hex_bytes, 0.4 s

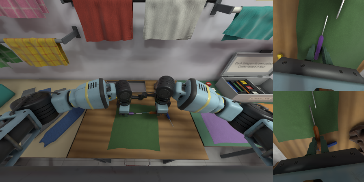R 121 479 264, 1 100 -1, 3 1 100, 14. L -61 515 281, -1 100 0, -2 0 -100, 24. Base. Head 0 48. Camera 1310, 0 74 67, 100 0 0

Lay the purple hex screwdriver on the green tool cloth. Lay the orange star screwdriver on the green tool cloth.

8B07FF800800800800E9C7FF7FF75C800800800A7D800800800800800
